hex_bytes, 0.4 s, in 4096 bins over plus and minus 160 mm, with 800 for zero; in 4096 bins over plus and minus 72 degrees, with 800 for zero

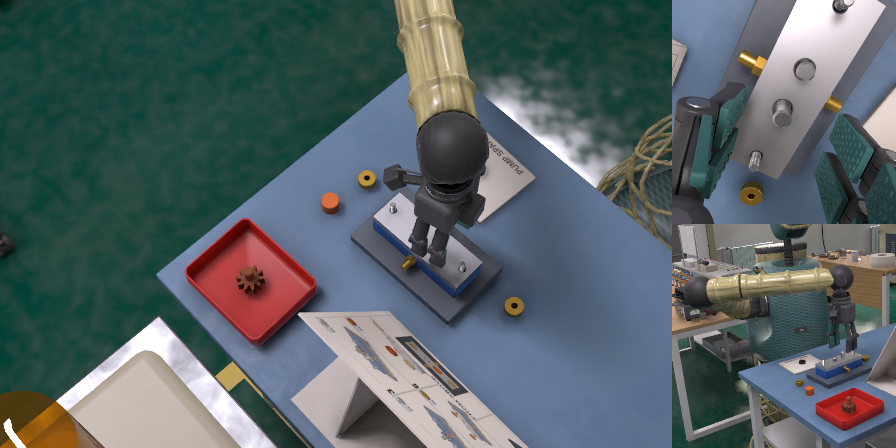R 98 1251 605, 0 100 0, 56 0 83, 60. Camera 1360, -4 89 44, 100 4 0

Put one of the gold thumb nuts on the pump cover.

3BA7BB7EE7FF7FF56A772
